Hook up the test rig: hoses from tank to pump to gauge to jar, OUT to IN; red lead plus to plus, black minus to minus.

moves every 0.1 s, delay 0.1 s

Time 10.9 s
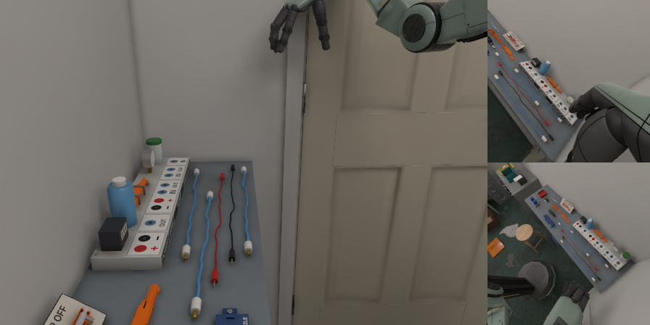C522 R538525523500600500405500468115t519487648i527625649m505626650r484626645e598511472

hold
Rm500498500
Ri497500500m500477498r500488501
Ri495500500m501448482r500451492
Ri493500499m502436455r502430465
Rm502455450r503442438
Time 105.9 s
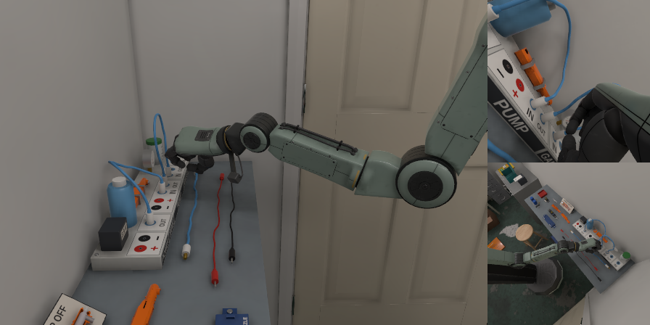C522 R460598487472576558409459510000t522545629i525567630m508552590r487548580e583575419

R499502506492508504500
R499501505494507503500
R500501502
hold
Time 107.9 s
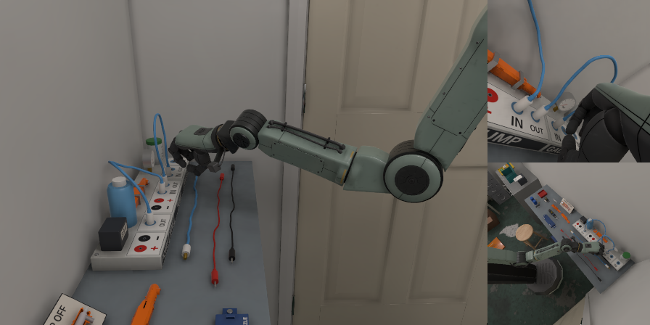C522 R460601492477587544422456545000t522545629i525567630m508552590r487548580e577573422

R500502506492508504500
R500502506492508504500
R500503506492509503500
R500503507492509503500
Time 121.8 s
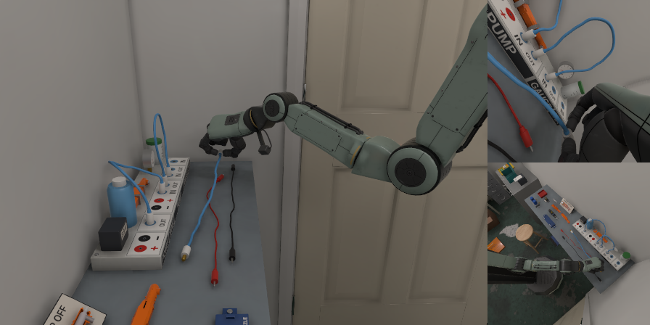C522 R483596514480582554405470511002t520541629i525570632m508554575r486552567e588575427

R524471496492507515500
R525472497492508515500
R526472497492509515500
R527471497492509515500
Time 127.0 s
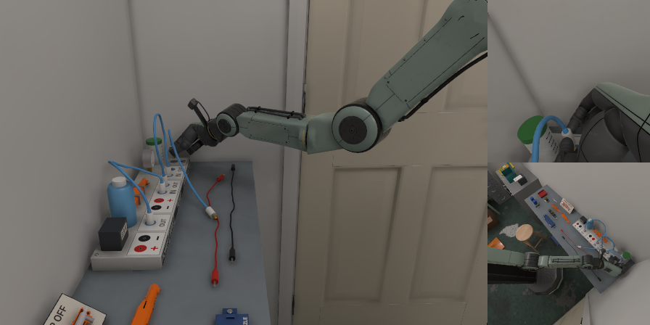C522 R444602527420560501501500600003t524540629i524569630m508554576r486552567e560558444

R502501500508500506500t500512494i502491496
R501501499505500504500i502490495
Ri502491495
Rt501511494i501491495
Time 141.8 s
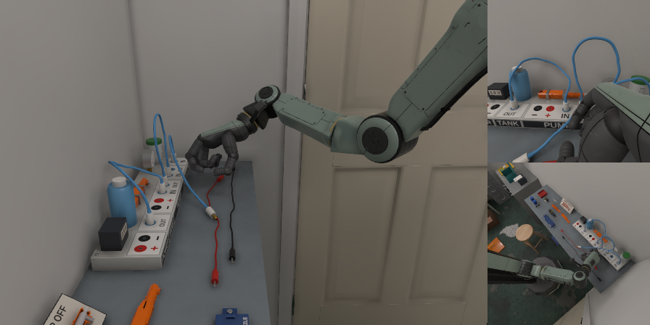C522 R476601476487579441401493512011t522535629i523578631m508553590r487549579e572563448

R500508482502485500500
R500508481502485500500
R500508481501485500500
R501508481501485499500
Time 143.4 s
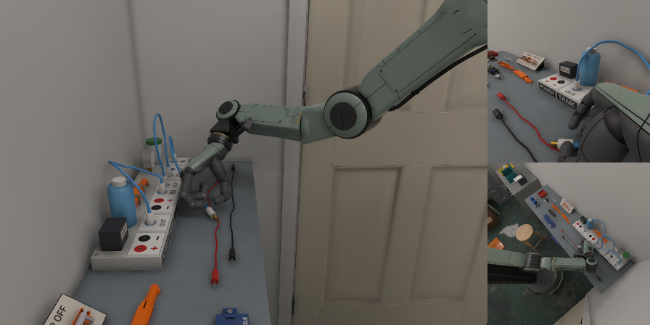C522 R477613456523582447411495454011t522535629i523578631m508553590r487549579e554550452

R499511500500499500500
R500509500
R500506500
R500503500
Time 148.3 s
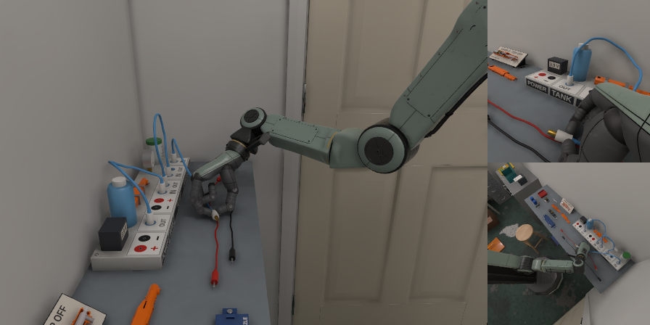C522 R479616454503586450403490477002t521539629i524566633m508554576r486552567e571566439

Rt499500500i501500500m500500501
Rt500499500i501501500m500500501
hold
Rt500499500i500501500
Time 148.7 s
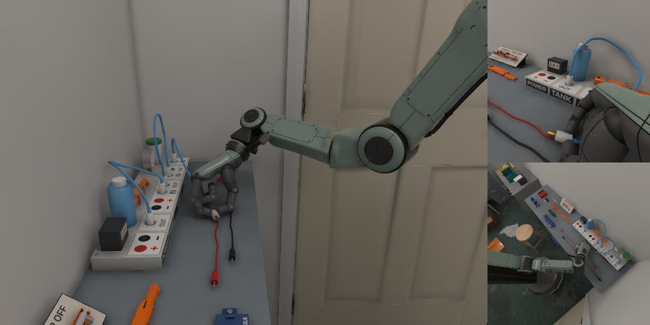C522 R479616454503586450403490477004t521538629i525568633m508554576r486552567e571566439

R500502499t500498500i500501500
Rt500494500i499505499m500500501r500499501
Rt501492500i498511498m500499506r500498506
Ri498512497m500500507r501497508
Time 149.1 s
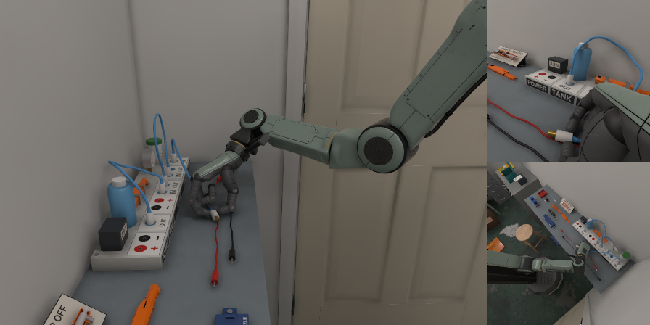C522 R479616454503586450403490477012t521533629i524574632m508554578r486551569e571566439

Rt501498500i499506499m500500507r501497508
Rt501502500i500500499m500499506r500499506
Rt501503499i500498500m500499505r500500504
Rt501504499m500499504
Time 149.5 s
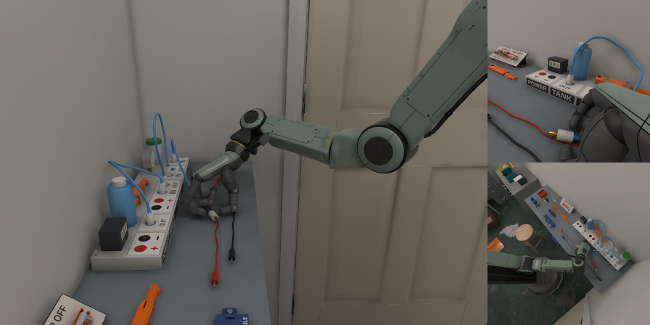C522 R479616454503586450403490476015t522532629i523579630m508553587r486548578e571566439

hold
R500497500t500502500r500500501
R500491500
R500487500
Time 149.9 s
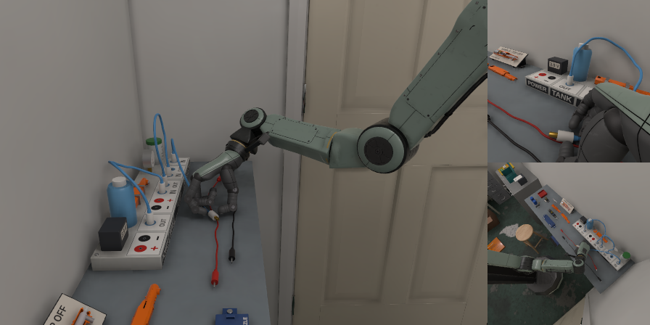C522 R479614454503586450403490477011t523535628i523579630m508553589r487548580e572566439

R500487500500499500500
R500490499499495499500
R500493499498491498500
R500496499497487497500
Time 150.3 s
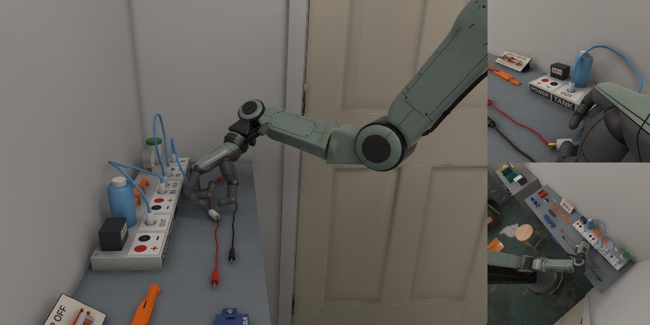C522 R480610454508586449405491470011t523535628i523579630m508553589r487548580e569564441

R500498498497484496500
R500498498497484496500
R500498498497485496500
R500499499498489497500
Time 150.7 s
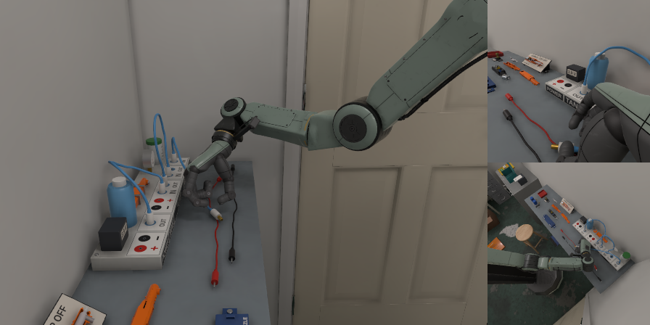C522 R481609453525582449414494449011t523535628i523579630m508553589r487548580e557554449

R500499500
hold
hold
hold
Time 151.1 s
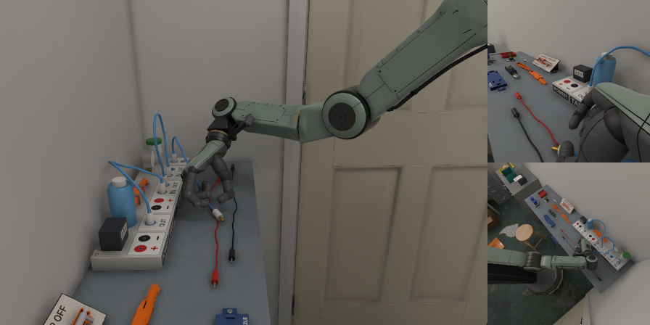C522 R481609453528582449417495445011t523535628i523579630m508553589r487548580e555552450

hold
R500502500500501500500
R502510503501508500500
R504517505501514500500
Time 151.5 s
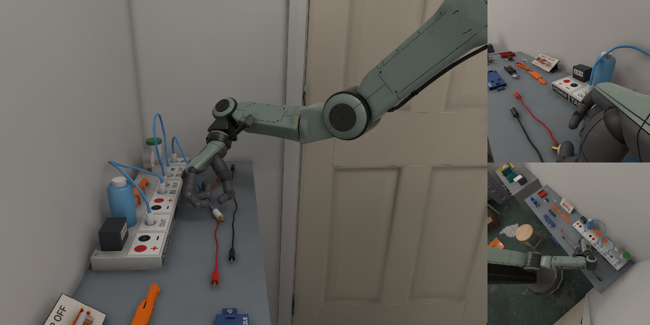C522 R481610453525582449414495449011t523535628i523579630m508553589r487548580e557554449

R504517503500510500500
R501514501
R499510500
R499507500
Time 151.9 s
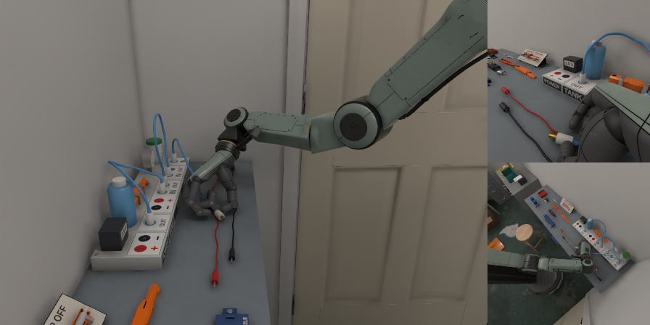C522 R481617454521582446410495457011t523535628i523579630m508553589r487548579e560556448

R500504500
R501503500
Rt499499500
Rt499500500i500498500
Rt499503500i500495500
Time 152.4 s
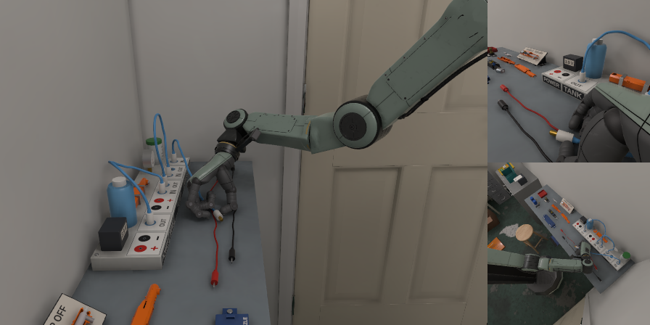C522 R481617454520582447410495457011t523535628i523579630m508553589r487548579e560557448

hold
Rt500504500i501495500
Ri501495500
Ri501495500
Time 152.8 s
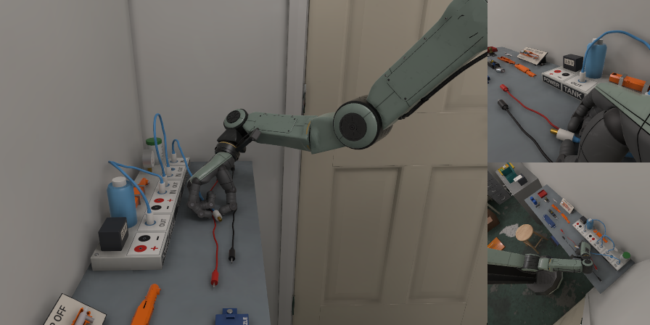C522 R481617454520583447410495457005t523538628i524573631m508553589r487548579e560557448

Rt499497500i500495500
Rt500506497i501493496m500500499r500500499
Rt501516493i503485491m500500496r500500497
Rt502523489i504480487r500500497
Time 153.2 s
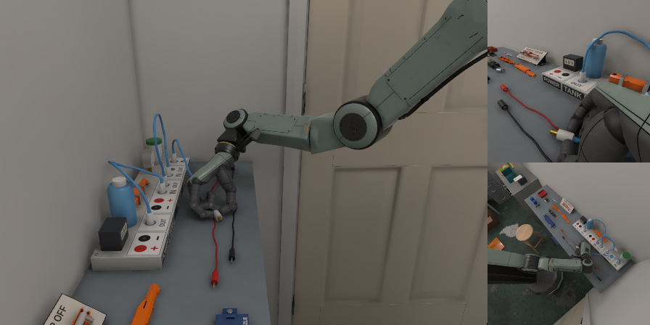C522 R481617454520583447410495457002t523539628i525568630m508553588r487549578e560557448

Rt503522489m500500496r500500497
Rm500500496r500500497
Rt503522489i504479487m500500496r500500497
Rm500500496r500500497
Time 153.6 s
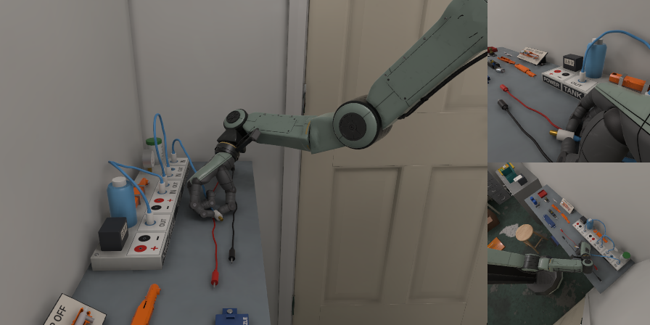C522 R481617454521582447410495457001t522540628i525568630m508553583r487549574e560556448

Rm500500496r500501497
hold
Rt504523488i505478486m500501497r500501497
R501502500
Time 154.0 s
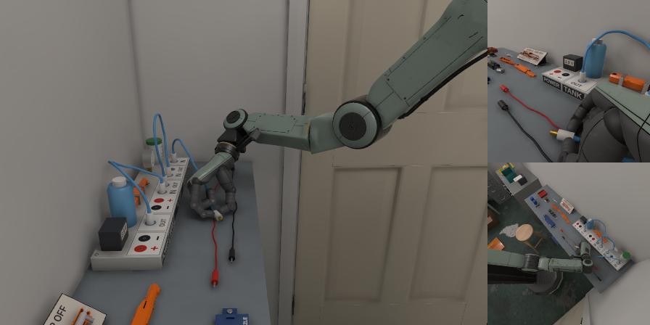C522 R481617454521582447410495457001t522541628i524568631m508553578r487550571e560556448

R501493502t503523488m500501498r500501497
R502481505501500501500
R504472511505500505500t503520490i504480488r500501498
R507470516509500508500t503516492i504483490m500501498r500501498
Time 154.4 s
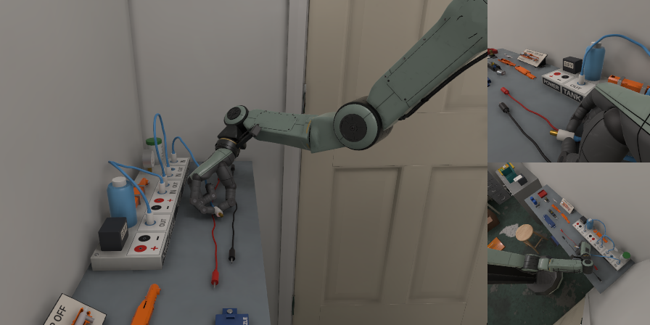C522 R482612456519584448410494457001t522541628i524568631m508554576r487551568e563559447

R508472521512499510500t503517492i504482490m500500499
R508476525513499511500t503520490i504480488r500501500
R506480529513499511500t504522488i505479486
R505484531513498511500t504524487i505477485m500500501r500500501
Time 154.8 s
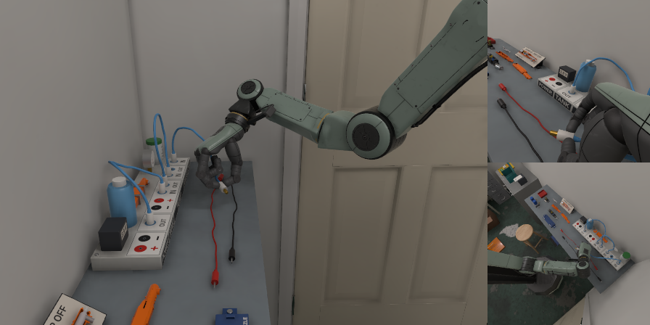C522 R485600467505594465411488455001t522541629i524568632m508554575r487552567e569562446

R504488533514498510500
R503491533514499510500t503520490i504481488m500501500
R500494534515499510500t502516493i503484491m500501498r500501498
R498498534515499510500t502512495i502488493
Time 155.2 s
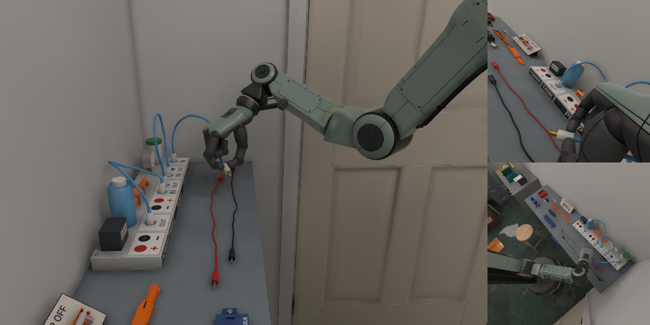C522 R485595482490598486415484450001t522541629i525568632m508555575r487552567e572562449

R496501533515499510500m500499500r500500499
R494504533515499510500t502513494i502487493r500499501
R491506532515499510500t502515492i503485491
R488508530515499510500t503518491i503483489m500500501
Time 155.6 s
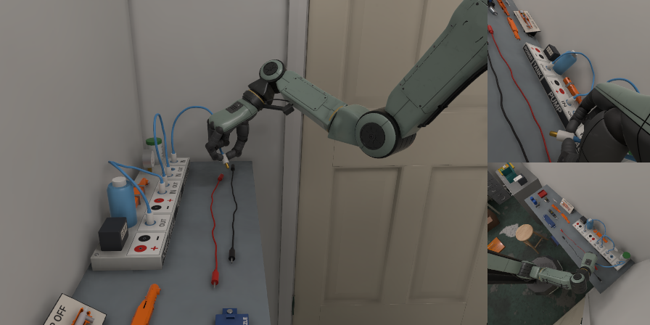C522 R483596498475596508418483445001t521541629i526568632m508554575r487552566e573562450

R484510528516500509500t503520490i501481488
R481512526516500509500t504522488i501479486
R476512522516500510500t504524486i502477484
R472511517516500510500i504476484
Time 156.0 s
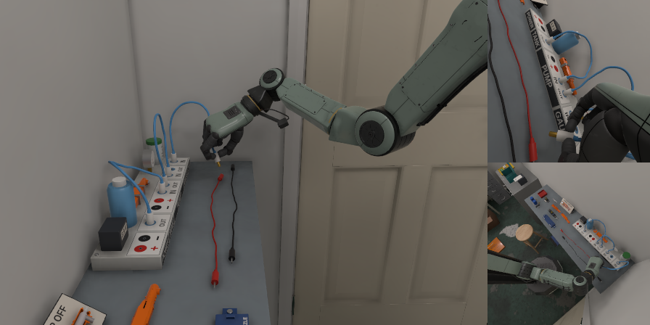C522 R475601512462588529421486440001t521541629i525568632m508554575r487552567e573561451

R469507509516501510500t505524486
R466502501516501510500
R466496493516501509500
R468490487516501509500
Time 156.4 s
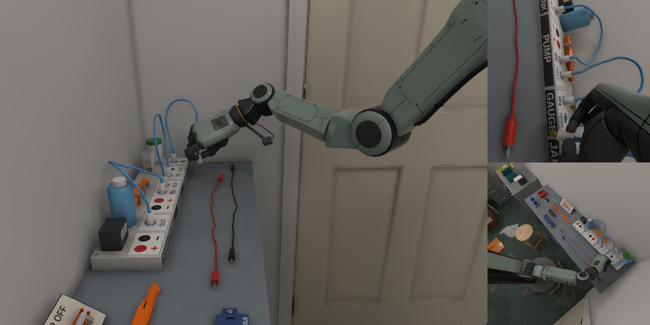C522 R460602516451572549422489438001t521541629i525568632m508554575r487552567e569562448

R470488485515501509500
R472489485513501509500
R478498490508500506500
R484508499
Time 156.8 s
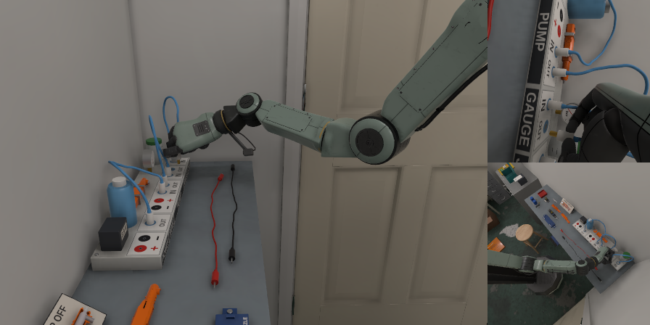C522 R447597511444554563423493437001t521541629i525568632m508554575r487552567e567563442

R490509503501500501500
Rt504521489i504480487m500500499
Rt503517491i503483489r500501499
Rt504519490i504481488
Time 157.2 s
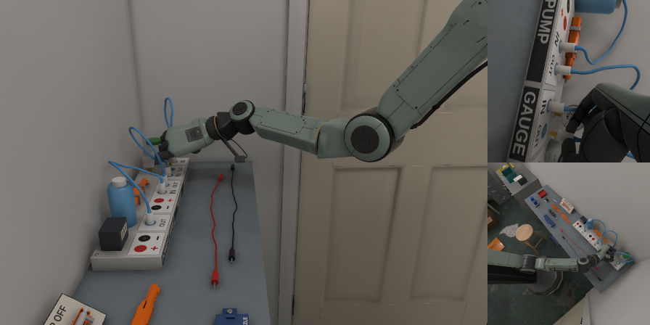C522 R444599512443552564423493437001t521541629i525568632m508554575r487552567e565562443

Rt504522488i504479486r499500500
Rt504524487i504477484m500500501r500499501
Rt504525486
hold
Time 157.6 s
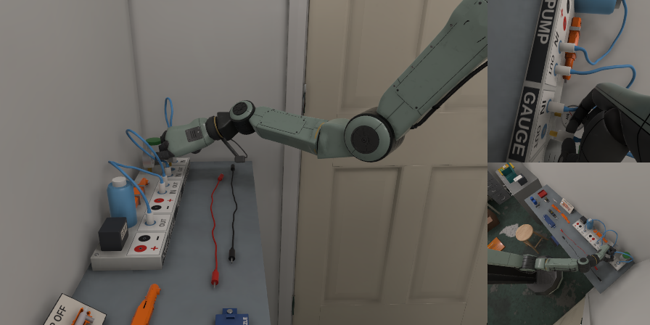C522 R444599512443552563423492437001t521541629i524568632m508554575r486552567e565562443

hold
hold
hold
hold
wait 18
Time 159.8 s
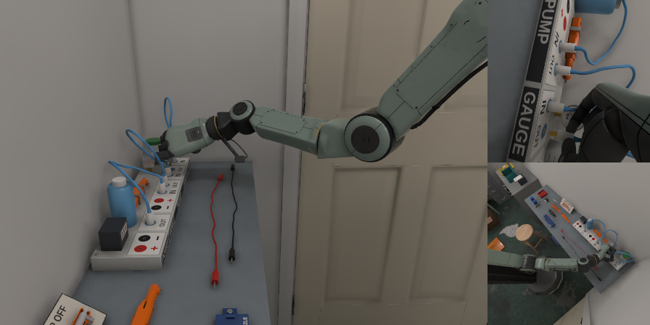C522 R444599512443552564423493437001t521541629i524568632m508554575r486552567e565562443

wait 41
R498504499501500499500
R497507499501501498500
R497507499
R498506500
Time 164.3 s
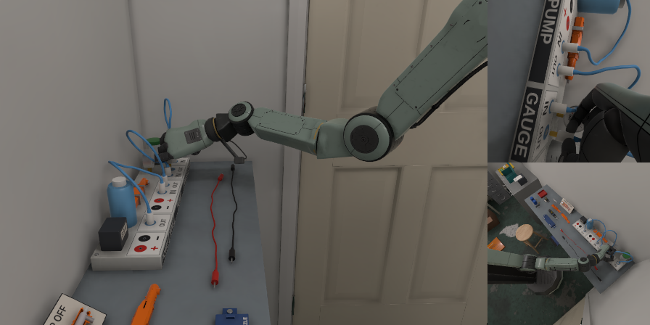C522 R443600512444552564423494437001t521541629i524568632m508554575r486552567e564561443

R499507500
R499507500
R500507499
R500507499
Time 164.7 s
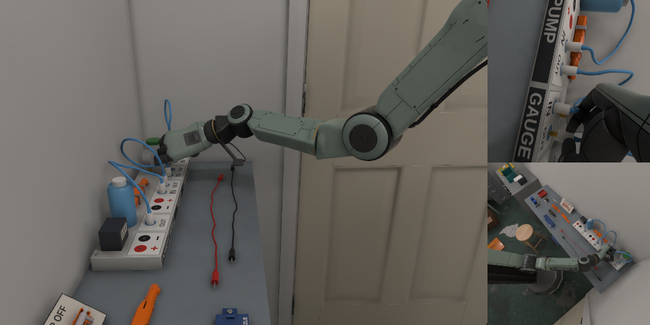C522 R443602512444552564422494437001t521541629i524568632m508554575r486552567e564561443

R500508499
hold
hold
R500502499
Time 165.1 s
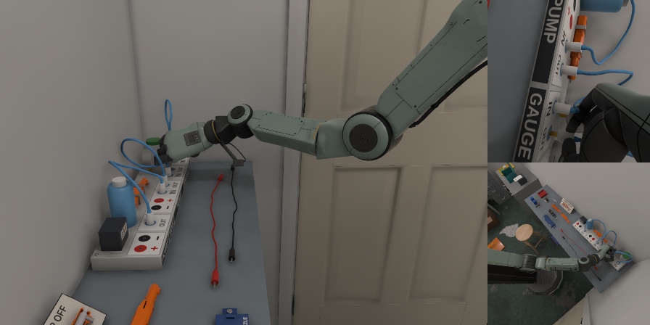C522 R443602512444552564422494437001t520541629i524568632m508554575r486552567e564561443

R500498499
R500497499502500503500
R501499499503500506500
R501501499
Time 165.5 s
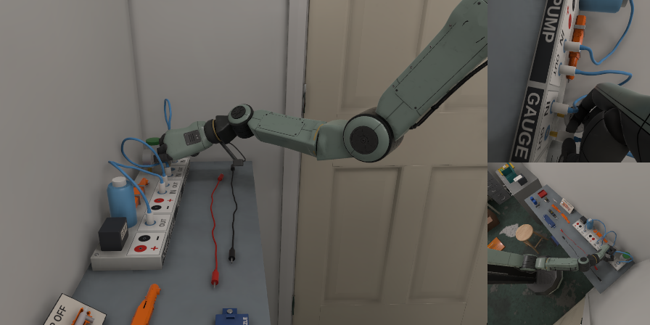C522 R443601512442548565423492437001t521541629i524568632m508554575r486552567e565562442

R500503500
R500505500
R500506500
R500506500
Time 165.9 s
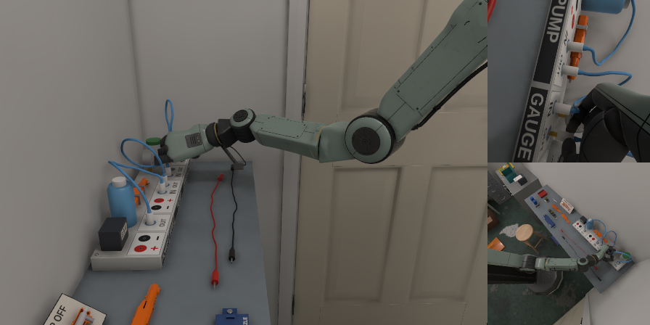C522 R443602512441547566423491437001t520541629i524568632m508554575r486552567e565562442

R500507499500500500500
R500508500
hold
hold
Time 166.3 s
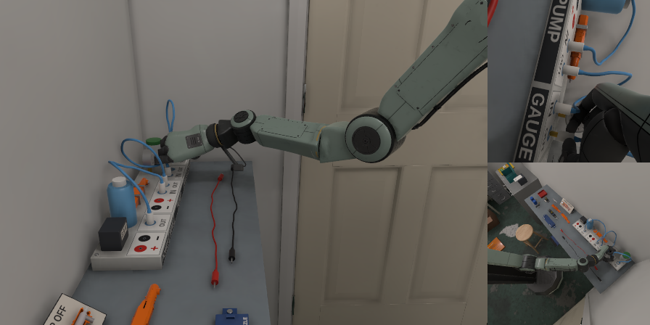C522 R443602512441547566423491437001t520541629i524568632m508554575r486552567e565562443

R500502499
R500498499500500498500
R499497500498499493500
R499498500497499488500
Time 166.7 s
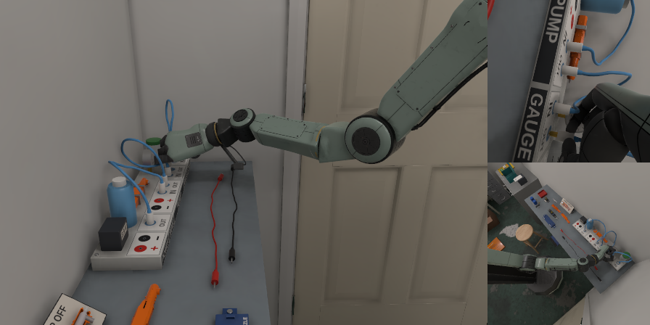C522 R443601512443551564423493437001t520541629i524568632m508554575r486552567e565562443

R500500500498500491500
R500502500t505521488i505479486
R500504500t504517491i504483489m500500499r500501499
R500505500t504518491i504482489
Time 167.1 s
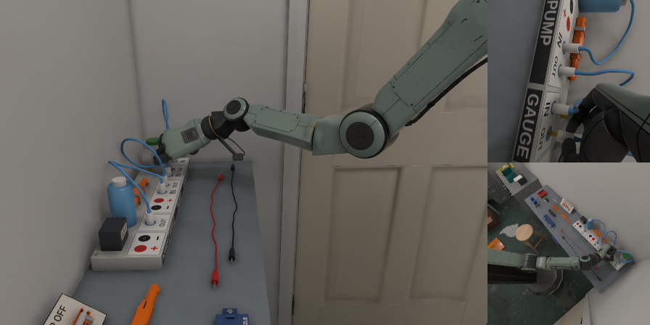C522 R443602512447557563422498437001t521541629i524568632m508554575r486552567e563560444

R500507500t504521489i505480487
R500509500t504523487i505478485m500500501r500499501
Rt505525486i506476483
hold
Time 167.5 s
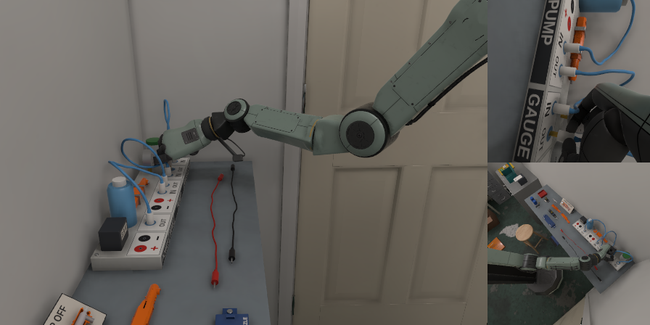C522 R443602512447556563422498437001t520541629i524568632m508554575r486552567e562560444

hold
hold
hold
R500503500
R500499500500500500500
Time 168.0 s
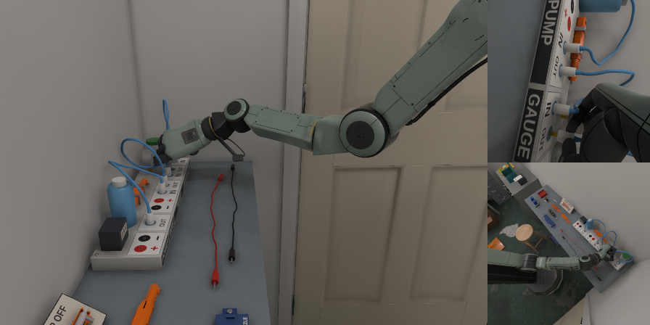C522 R443602512447556563422498437001t520541629i524568632m508554576r486551567e562560444

R498497501502500505500
R498497501504501510500
R501499500505501512500
R503501499504501511500
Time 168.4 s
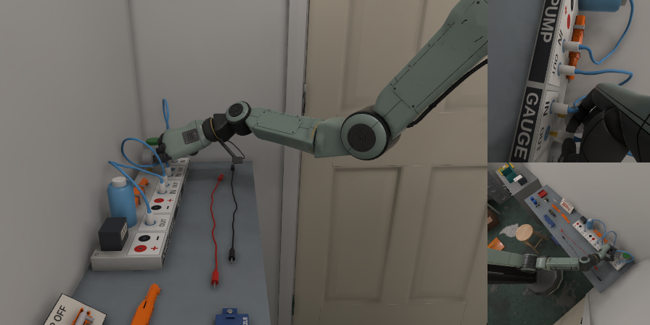C522 R442600512442549565423492437001t521541629i524568632m508554576r486551567e565562443

R503502500503501507500
R501503500
R500504500
R500505500
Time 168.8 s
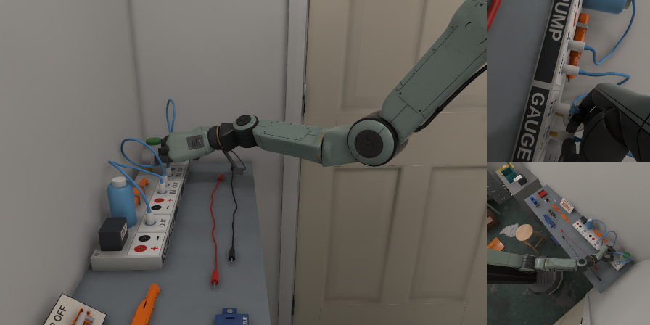C522 R443601512439542567423488438001t521541629i524568632m508554576r486551567e567563441

R501506500
R500507499
hold
R501507500
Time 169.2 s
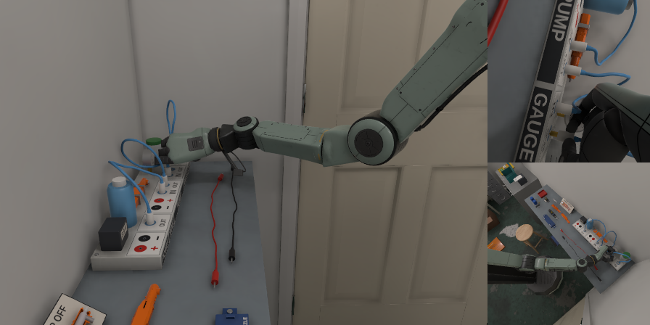C522 R443601512439542567423488438001t520541629i524568632m508554576r486551567e566563442

hold
hold
R500502499
R501498499500499498500
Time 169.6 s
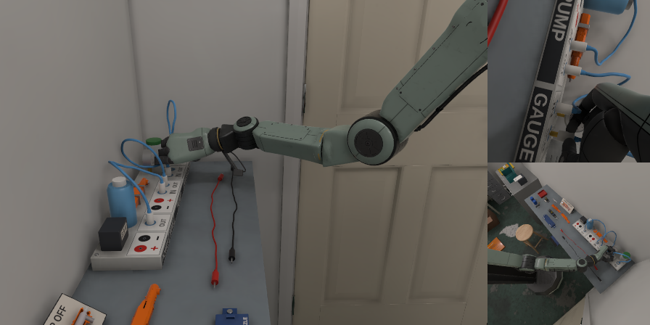C522 R443601512439542567423488438001t520541629i524568632m508554576r486551567e567563442

R501496499498499494500
R502497499496499489500
R501498500495499486500
R498499501495499484500
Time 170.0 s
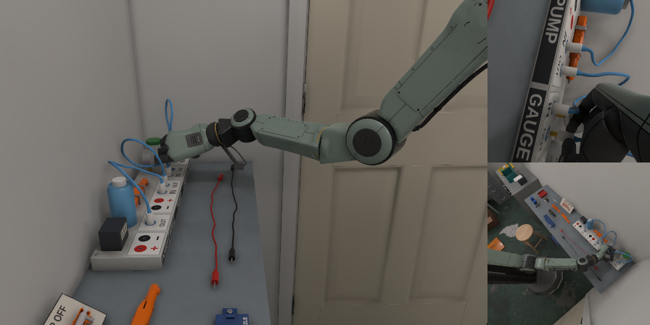C522 R444601511444552565423494437001t521541629i524568632m508554576r486551567e564561443

R497500502496500488500
R499502501
R500504500t505522488i505478485
R500504500t504518491i504482489m500500499r500501499
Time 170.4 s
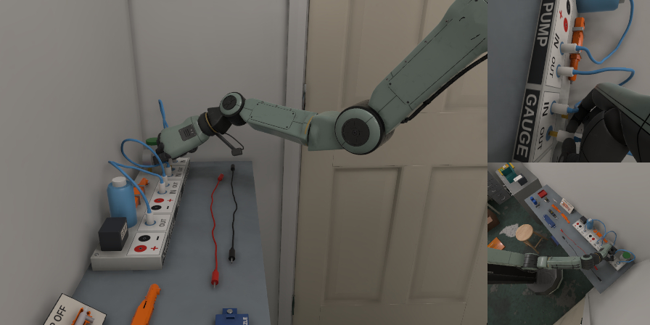C522 R443602512451562562422501437001t521541629i524568632m508554576r486551567e561558445

R500505500
R500506500t504520489i504480487
R500506500t504522488i505478486
Rt505525486i506476483m500500501r500499501
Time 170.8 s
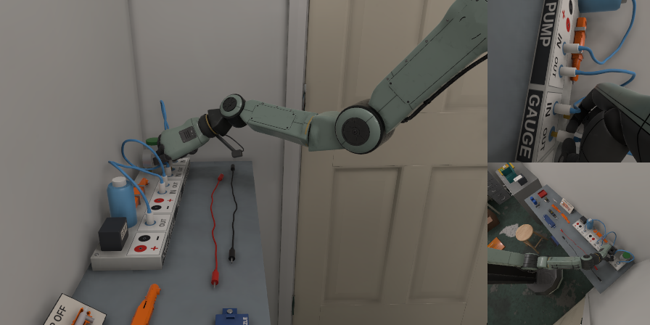C522 R443603512451561562422501437001t521541629i525568632m508554575r486552566e560558445

Ri505476483
hold
hold
R500508500
